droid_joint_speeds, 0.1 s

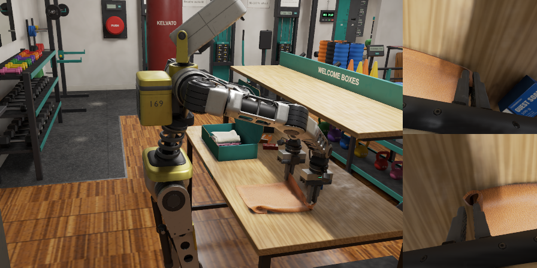R joints 79 18 -122 56 -76 58 125, 514 -166 39, -7 0 -100, -100 -3 7, 13. L joints 69 1 -104 40 89 -68 -48, 516 44 35, -7 0 -100, 100 0 -7, 5. Torso joints 485. Base. Camera -219 -1322 750, 23 92 -33, 97 -24 2

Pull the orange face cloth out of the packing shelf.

[0.00, 0.00, 0.00, 0.01, 0.00, 0.00, 0.00, 0.84, 0.01, -0.04, 0.02, -0.08, 0.03, -0.08, -0.05, 0.78, 0.000, 0.000, 0.000, 0.00]
